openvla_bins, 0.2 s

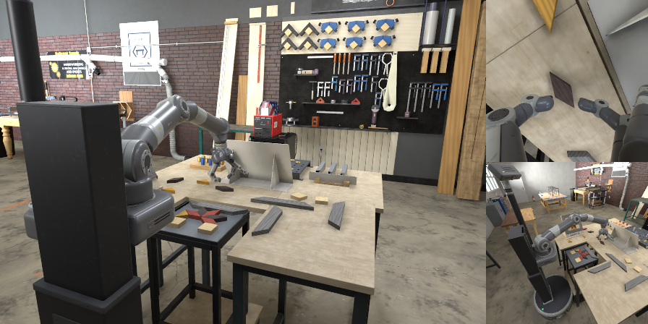R -96 92 1658, 7 94 35, 83 -25 50, 39, tips 0 -34 158, 30 124 157, 0 29 159, -30 120 161. Base. Camera 543, 1 -97 -24

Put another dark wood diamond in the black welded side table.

127 129 127 119 103 123 71 128 128 128 128 128 128 128 128 128 128 127 129 128 128 128
